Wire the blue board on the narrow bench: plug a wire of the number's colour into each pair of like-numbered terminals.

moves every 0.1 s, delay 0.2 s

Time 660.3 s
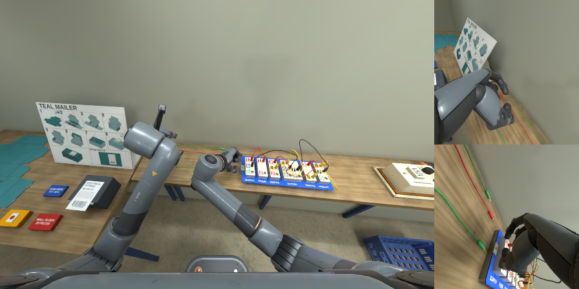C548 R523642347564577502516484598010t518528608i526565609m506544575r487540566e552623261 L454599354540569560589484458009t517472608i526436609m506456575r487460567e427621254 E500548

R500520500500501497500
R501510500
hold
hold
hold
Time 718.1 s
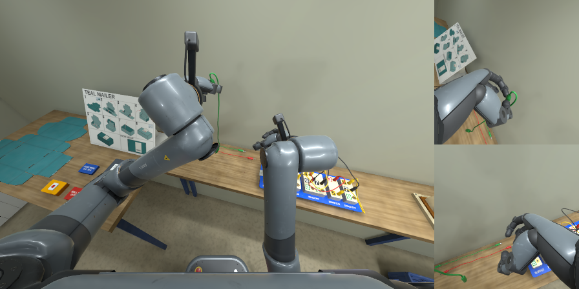C548 R539594339443570543571517568019t517522607i526571609m506544575r487540567e545625243 L499549349569532565572479434000t517464608i525443609m506455563r486457556e426596293 E500548

R507501504500504500500e510502504 L512511499499500501500e502500501
R512501506500505500500e516502505 L519516498499501502500e504500502
R515501508500507500500e520502506 L523519498498501502500e507501501
R517502509500508500500e522501507 L524522498498501502500
R518502509500509500500e523501507 L524522498498501503500
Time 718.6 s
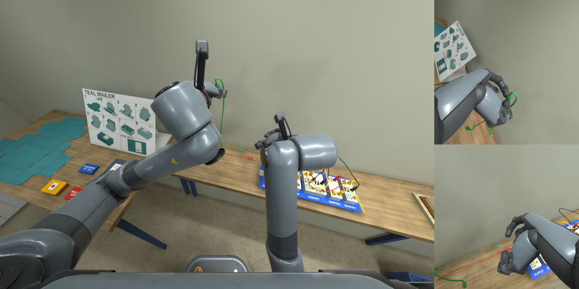C548 R542594341445570546575517564019t517522607i526571609m506544575r487540567e549625244 L504553349569533564572479434000t517464608i525443609m506455563r486457556e428596294 E500548

R518502510500509500500e523500508 L524522498498501503500
R518502510500509500500e523499508 L524522497498501502500
R517502509500509500500e523498507 L524522497498502502500
R515501509500508500500e522497507 L524521498498502502500
R512500507501507500500e517497505 L520517498498501502500
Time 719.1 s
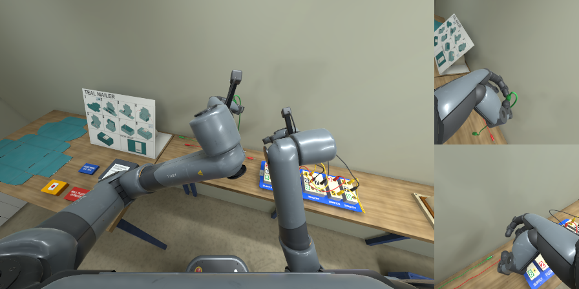C548 R551595347453570554584517552019t517522607i526571609m506544575r487540567e561625249 L516565348568539562572480434000t517464608i525443609m506455563r486457556e433598294 E500548

R509501505500505500500e512498503 L515513498
Re507499502 L507508499
R501500500
L499500500
hold
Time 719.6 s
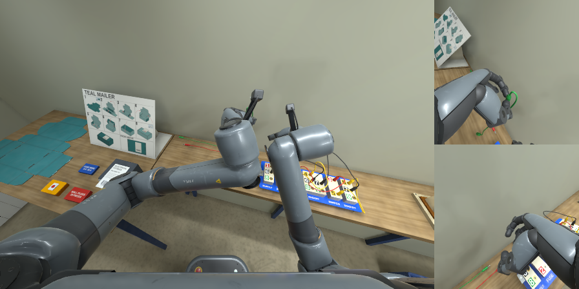C548 R557596350459570558589517542019t517522607i526571609m506544575r487540567e569624251 L526573347568542560571480433000t517464608i525443609m506455563r486457556e438599294 E500548

hold
hold
hold
hold
hold
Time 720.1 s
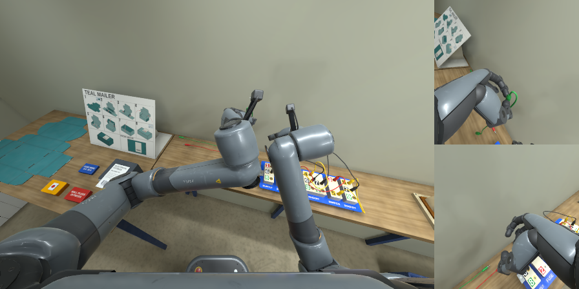C548 R557596350459570558589517543019t517522607i526571609m506544575r487540567e569624251 L526573347568542560571480433000t517464608i525443609m506455563r486457556e438599294 E500548

hold
Rt500504500i499496500 L498505500499500501500
Rt500505500i499495500 L495510501498500502500
L492517501497500504500
L490523502496500505500
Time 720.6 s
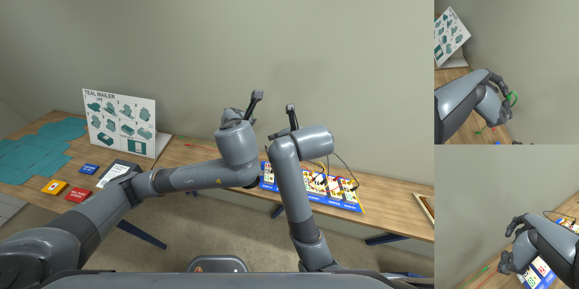C548 R557596350459570558589517543018t517522607i526570609m506544575r487540567e569624251 L525574347568543560571480433000t517464608i525443609m506455563r486457556e438599294 E500548

Ri500499500 L487527503495500505500
Rt501501499i500496498m500500499r500500499 L484528504495500505500e482504492
Rt500499500i500499500m500499500r500499500 L481528504495499505500
Rt500501499i500498499m500499500r500499500 L479526505496499505500
R500499500t500501501i500502501m500500501r500500501 L476523506496499504500
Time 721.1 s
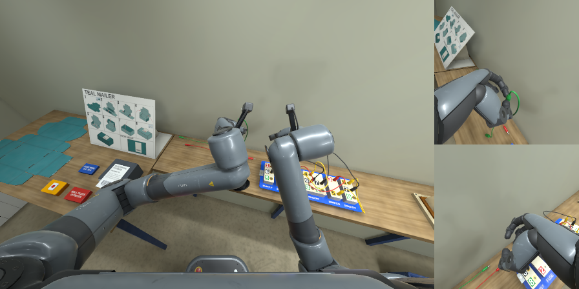C548 R557596350459570558589517543011t517527607i526565608m506544575r487540567e569624251 L519586348564552556573481434000t517464608i525443609m506455563r486457556e431602290 E500548

L474521506497498504500e478501489
L473519506497498504500e478499490
L474518506497498504500e481499490
Re517497500 L484511504
Re533493500
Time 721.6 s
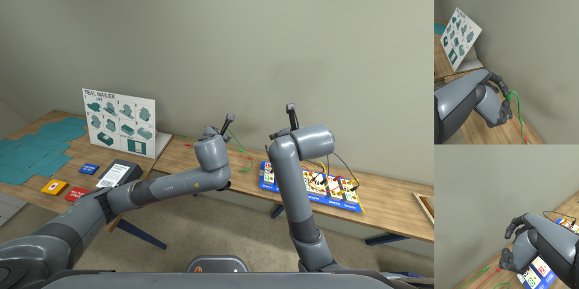C548 R557596350459570558589517543010t517528608i526565609m506544575r487540567e569624252 L506599351558561554576482438000t517464608i525443609m506455563r486457556e420603284 E500548

Re539489501 L501500500
Re539487502 L501500500
Re538485502
Re537483502
R500499500501500500500e536480502
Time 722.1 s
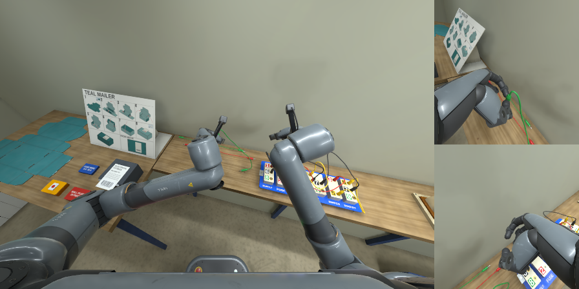C548 R557596350459570558589517543010t517528608i526565609m506544575r487540567e584620252 L502602352557563553577483439000t517464608i525443609m506455563r486457556e417603282 E500548

R500499500500500499500e532480504 L498501500499499500500
R497499500497498496500e520484511 L488508503498499501500
R493499500494495491500 L478516506498498503500
R487498501490492486500 L471519507497498503500
R484498501488490482500 L471519507497498503500
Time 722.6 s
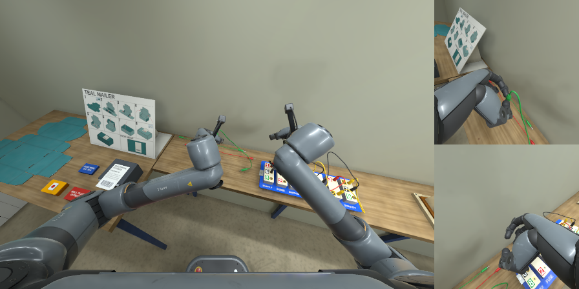C548 R556596350460571557589515543010t517528608i526565609m506544575r487540567e600610256 L500603353556564553578482440000t517464608i525443609m506455563r486457556e416603281 E500548

R483498500487489480500 L471519507498498503500e481496487
R482497500487488480500e509467542 L472519506499498502500e480495486
R481497501487488481500e527435546 L473518505499498501500e481495485
R483498501487489481500e529414546 L472518505499498501500
R486499500486490481500e515415541 L472518505
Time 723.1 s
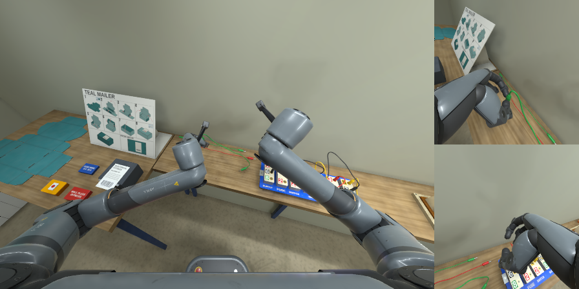C548 R549596349478591535582497558010t517528608i526565609m506544575r487540567e602600274 L485614356550569552581484443000t517464608i525443609m506455563r486457556e406602274 E500548

R484499499486489480500e498425537 L471518505500499500500
R482498499486489480500e487433533 L471518505500499500500
R481498500487489481500e478443530 L471518505500499500500e492495491
R481500500487488481500e471451527 L470519505500498500500e487495484
R481503500486488480500e466459524 L470518505e488493483
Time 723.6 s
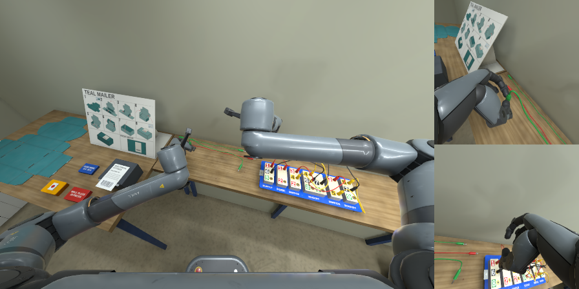C548 R541596348511599511564485575010t517528608i526565609m506544575r487540567e606559296 L470624359549570552582484445000t517464608i525443609m506455563r486457556e397599265 E500548

R479511499487489481500e461471523 L473517504501499500500e489492486
R479522499488490482500e458482521 L476515504
R482533499491492487500e462486516 L481512503500499500500
R486541499495495493500e466487512 L486508502
R490544499e467492510 L494504501
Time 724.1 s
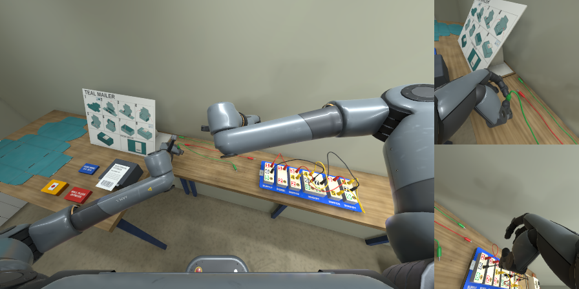C548 R532601347546589494541485590010t517528608i526565609m506544575r487540567e587540309 L455633361548569554583484447000t517464608i525443609m506455563r486457556e391596257 E500548

R492544499e469495508 L499501500
R493544499e475507507
R493542499e481519506
R494534499
R496524499
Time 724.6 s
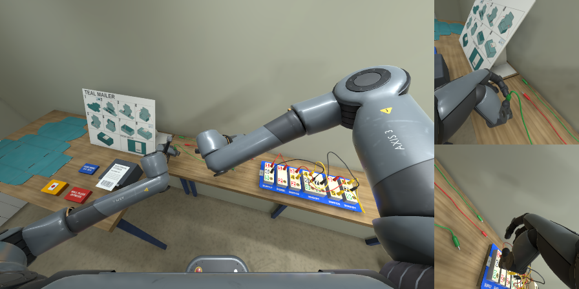C548 R527624346552585492537486592010t517528608i526565609m506544575r487540567e569538314 L452636362547570554584484448000t517464608i525443609m506455563r486457556e390595256 E500548

R498512500
hold
hold
hold
hold
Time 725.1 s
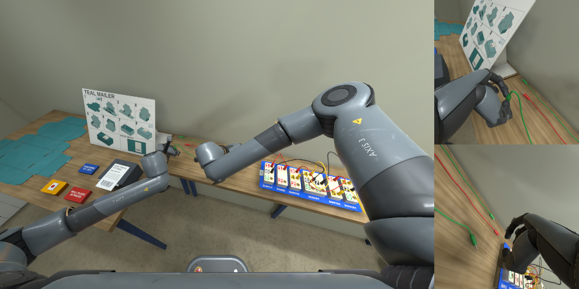C548 R525635346552585492537486592010t517528608i526565609m506544575r487540567e565545315 L452635362547570554584484448000t517464608i525443609m506455563r486457556e390595256 E500548

hold
hold
R499504501499502497500t500498500i500502500
R498509503498505494500
R495516504497509490500i500501500e468516502 Le500500499
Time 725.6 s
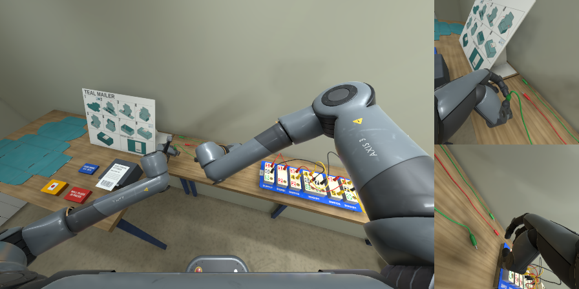C548 R525634346552585492537486592010t517528608i526565609m506544575r487540567e566545315 L452635362547570554584484448000t517464608i525443609m506455563r486457556e390595256 E500548

R493522506496512487500e455519500
R491529506496512487500e452529496
R492533505497511488500e456540491
R496530503498507492500e470536490
R499522502499503497500e484523492
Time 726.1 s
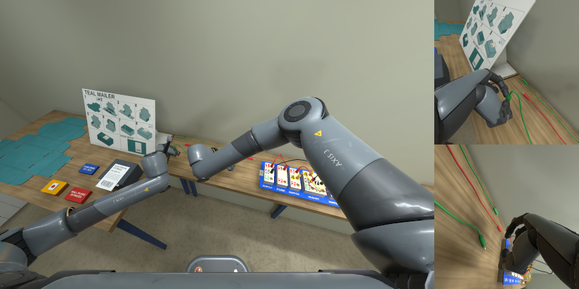C548 R522644348564573478549483586013t517526608i526567609m506544575r487540567e548555315 L452636362547570554584484448000t517464608i525443609m506455563r486457556e391595256 E500548

R501512501500501500500
hold
hold
hold
R500500500
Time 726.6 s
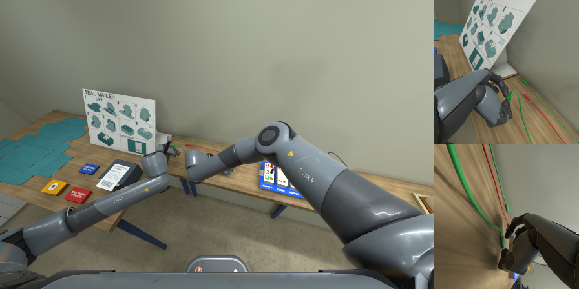C548 R521654349568568471554481582013t517526608i526567609m506544575r487540567e539566311 L452636362547570554584484448000t517464608i525443609m506455563r486457556e390595256 E500548

R500501500
R500502500
R500503500
R500503500
R500503499
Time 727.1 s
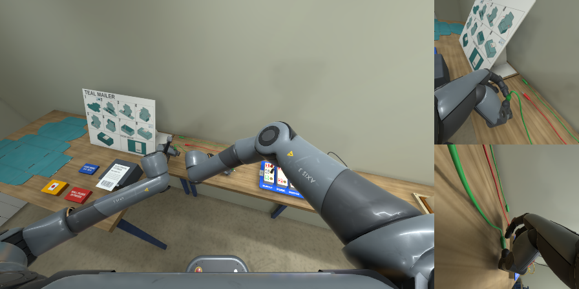C548 R521654349567568472553481582013t517526608i526567609m506544575r487540567e539567311 L452636362547570554584484448000t517464608i525443609m506455563r486457556e390595256 E500548

R500503499t500503500i500497500
Rt500505500i500495500
hold
Ri500495500
Ri500495500
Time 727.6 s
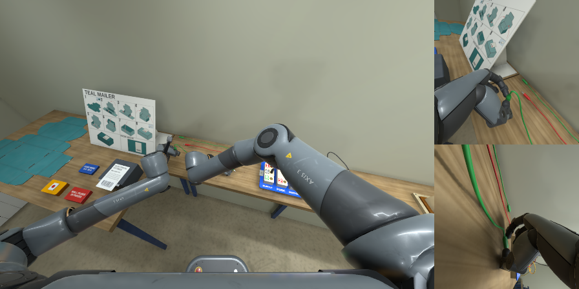C548 R521656349567568472553481582009t517529608i526564609m506544575r487540567e538568311 L452636362547570554584484448000t517464608i525443609m506455563r486457556e390595256 E500548

R501502500t500501500
Rt500502500i499495500
R500503499t500503500i499495500
Rt500504500
Rt500499500i500499500 Lt504487493
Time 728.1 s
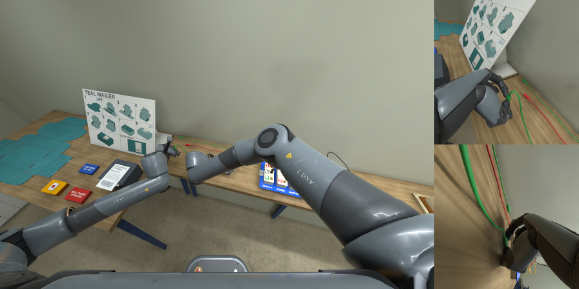C548 R521656349568568472553481582003t517532608i525559609m506544575r487540567e538568311 L452636362547570554584484448000t517464608i525443609m506455563r486457556e390595256 E500548

Rt501502498i500497498m500500499r500500499
Rt501506497i499494497m500500497r500500497
Rt501509496i499492496
Rm500500497r500500497
Ri499492497m500500497r500500497
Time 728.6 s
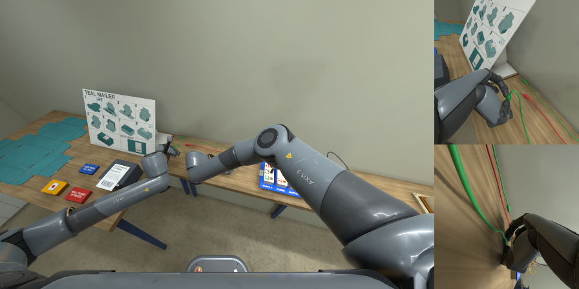C548 R521656349568568472553481582000t517534607i525557608m506544574r487540566e538568311 L452636362547570554584484448000t518464608i525443609m506455563r486457556e390595256 E500548

Rm500500497r500500497
Rm500500497r500500497
R500502498t503511495i499489495m500500497r500500497
R500495498t505519490i499482489m500500497
R501486498500500501500t506524485i498478484m500500497r500501498
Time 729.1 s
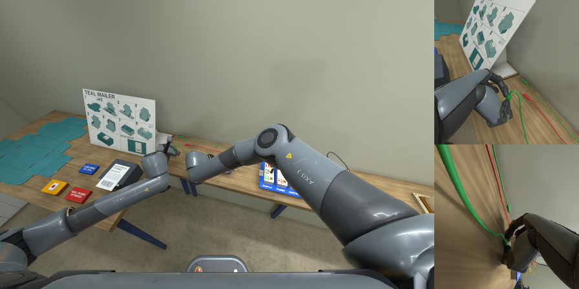C548 R521656349568568472553481582000t516535607i525556608m506544569r487540561e538568311 L452636362547570554584484448000t518464608i525443609m506455563r486457556e390595256 E500548

R506473500502500505500t506523485m500500497r500501498
R510463501504499511500t506521488i499481487m500500497r500501498e531451512 L501498500
R517457500507499517500t507523486i499479485m500501498r500501498e542438509 L508494500e499500501
R522456498508499521500t507525484i498477482r500501499e555439501 L515487499e505503508
R523456498508499523500t508526482i498476480r500501499 L525479499500501500500
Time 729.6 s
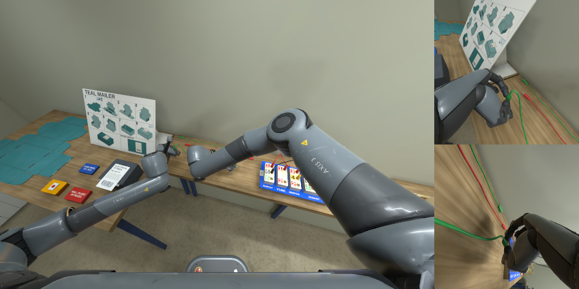C548 R524646349562574475554483582000t515535608i525555609m506544565r487541558e547556314 L452636362547570554584484448000t518464608i525443609m506455563r486457556e391595256 E500548

R523457498509499523500e572460482 L534471500500502500500
R524457499509499523500e573470473 L539466500500503500500
R524458498509499523500e570475464 L542464500
R523458498509499523500e566478456 L542463499500502500500
R523460498509498523500 L541463499499503500500
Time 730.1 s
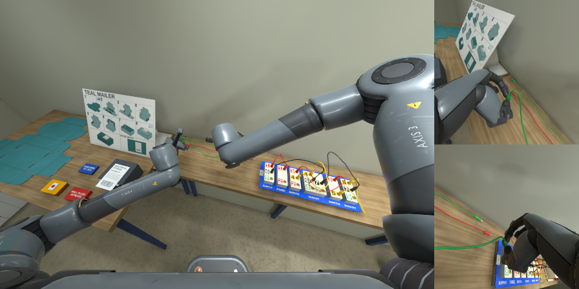C548 R534623349527596489557493582000t515535608i525555610m506545564r486543556e581531309 L465623362549569553582484446000t518464608i525443609m506455563r486457556e395597264 E500548

R525463499509498523500 L541463499
R527468499508499523500 L543465499500502500500e532497535
R529476499509499523500 L547471500500503500500e535495534
R530484499509499523500 L551479500500503500500e539495531
R532492499509499523500t508524484i498478482 L553488499500502500500e543496527
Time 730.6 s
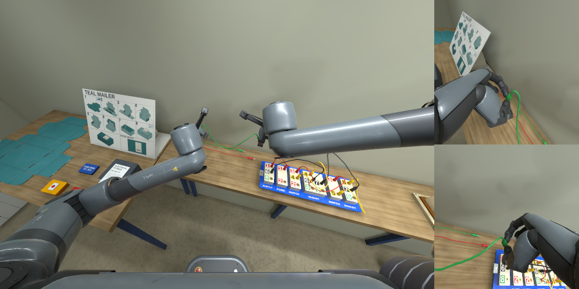C548 R545603349483598505555505583000t514535608i525555610m506545564r486543556e614525282 L488604362551570551580484442000t518464608i525443609m506455563r486457556e410598282 E500548

R533497499509498522500t509527482i499476480 L554494499500502500500e544496523
R531500498509498521500 L552497499500502500500t503485492i499513493e542495518
R528500499508499519500 L547498500500502499500t503487493i499511494e538494514
R521501499506499515500t508525483i498477481 L536499500t503485492i499513493
R513501499504499510500t508523485i499479483m500500499 L524500500500501500500t504486492i499512492
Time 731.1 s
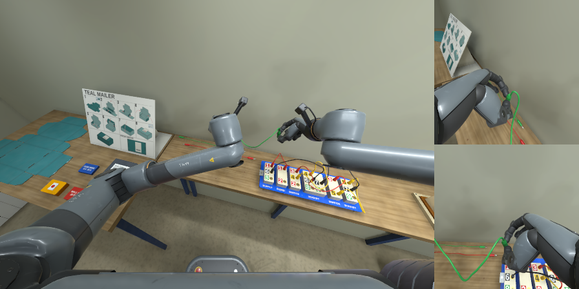C548 R559598350445581519549513586000t515535608i525555610m506545564r486543556e626530250 L516597362552570548578484439000t518464608i525443609m506455563r486457556e432595296 E500548

R506500500502500505500t507519488i499482486m500501498r500501499 L511499500t503487493i499512493
R501500500500500502500t507515492i499486490 L503499500
Rt506513493i499487491
Rm500500501
hold
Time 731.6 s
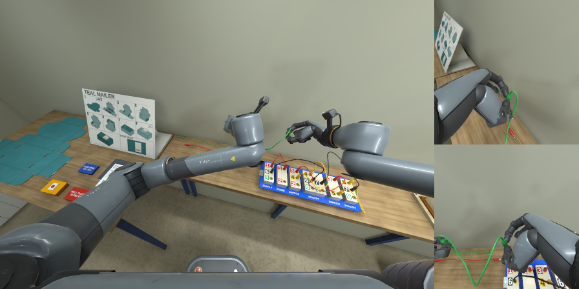C548 R566598349432570523546516588000t515535609i525555610m506546562r486543555e627531241 L528597362553570548577484438000t517464608i525443609m506455563r486457556e442593299 E500548

hold
hold
B500500497
B500500489
Rt505514492r500499501 B500500476
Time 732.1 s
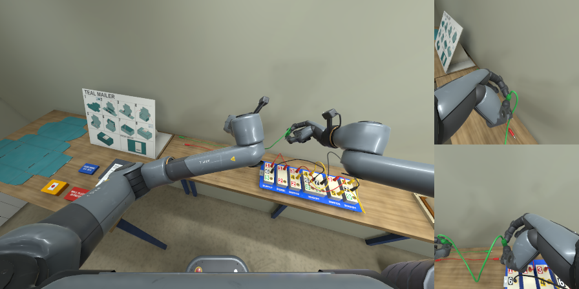C548 R566598349432570523546516588000t517534609i525555610m506546563r486544555e627530242 L528597362553570548577484438000t517464608i525443609m506455563r486457556e442593299 E500548

R502499499 L501500499 B500500460
B500500447
L503499498 B500500438
R501500499 B500500432
R500500499 B500500427
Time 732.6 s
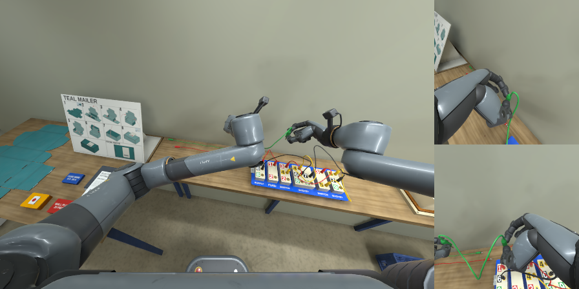C548 R566597349432570523546516587000t517534609i525555609m506546563r486543556e627530241 L528597362554570547577483438000t517464608i525443609m506455563r486457556e442593299 E500548

B500500424
L500500500 B500500424
B500500428
B500500435
B500500444
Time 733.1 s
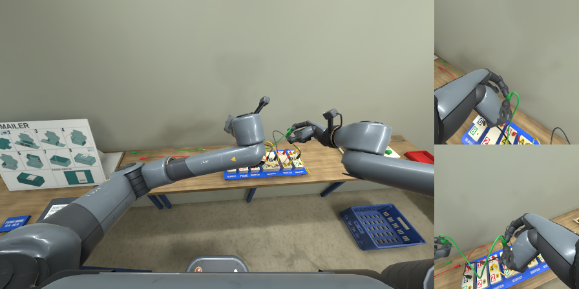C548 R566598349432570523546516588000t517534609i525555609m506546563r486543556e627530241 L528597362553570548577484438000t517464608i525443609m506455563r486457556e442593299 E500548

L498500500 B500500456
B500500469
R498500501 B500500483
L498500501
R498500501 L497500501
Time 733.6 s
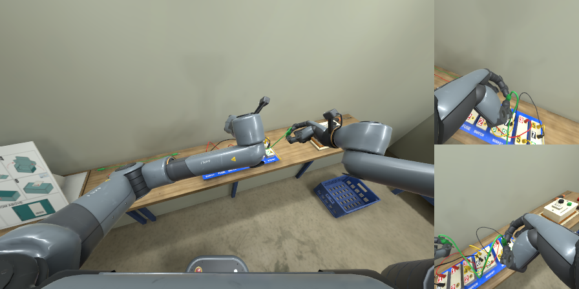C548 R566598349432570523546516588000t517534609i525555609m506546563r486543556e627530241 L528597362553570548577484438000t517464608i525443609m506455563r486457556e442593299 E500548

hold
hold
hold
hold
R501506504 L500500500
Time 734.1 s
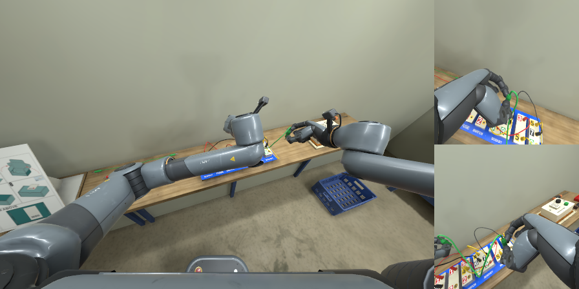C548 R566598349432570523546516588000t517534609i525555609m506546563r486543556e627530241 L528597362553570548577484438000t517464608i525443609m506455563r486457556e442593299 E500548

R502514509
R503522515
R504528518 L500501501
R504531520
R504532520 L500501500
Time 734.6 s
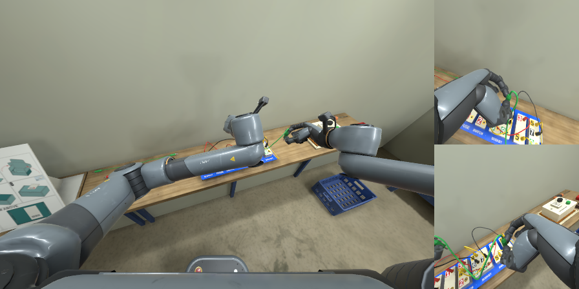C548 R566603353432570523546516588000t517534609i525555609m506546563r486543556e627531248 L528597362553570548577484438000t517464608i525443609m506455563r486457556e442593299 E500548

R504532519
R504531519t503514492e501529520 L499502500
R503530518 L499507501
R503530515501501500500t503516491i499487490m500499501 L499512502
R501530513t505518489i499484488e500535509 L499513502
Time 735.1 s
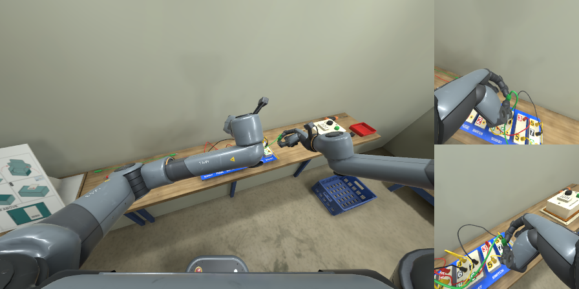C548 R568620364432570522545516588000t517534609i525555609m506546563r486543556e627540262 L527598362553570548577484438000t517464608i525443609m506455563r486457556e442594299 E500548

R500532509t504514492i499488491e498537506 L499511502
R499527505t505515492i499487491e498531503 L500506501
R499519502m500500499e498522501
R499510500t504514492e499513499
hold
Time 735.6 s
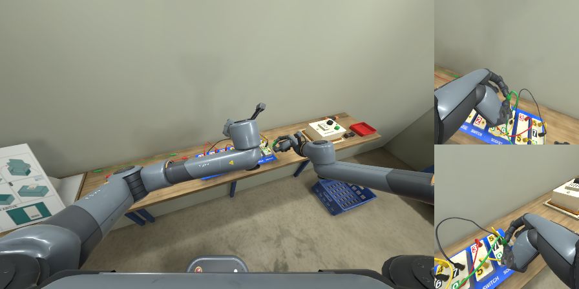C548 R568636370432569523546516588000t516534609i525555609m506545564r486543556e626557267 L527603363553570548577484438000t517464608i525443609m506455563r486457556e441595297 E500548

hold
hold
R500500500
hold
L499500500
hold
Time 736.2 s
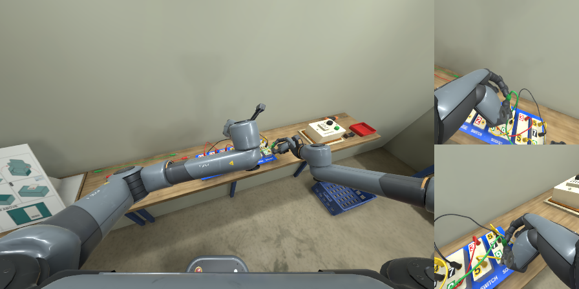C548 R568639370432569524546515587000t516534609i525555609m506545563r486543556e626561267 L527603363553570548577484438000t517464608i525443609m506455563r486457556e441595297 E500548

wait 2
R500501500
R500502500
R499503500
R499503501
R500503501e500505498
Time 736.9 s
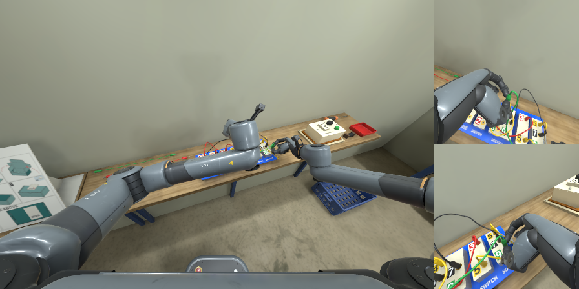C548 R568639370432569524546515587000t516534609i525555609m506545563r486543556e626561267 L527603363553570548577484438000t517464608i525443609m506455563r486457556e440595297 E500548

R500503500e500507497
Rt503515492i499487492m500500501e500506497 L500499499
R500501500
R500502500
hold
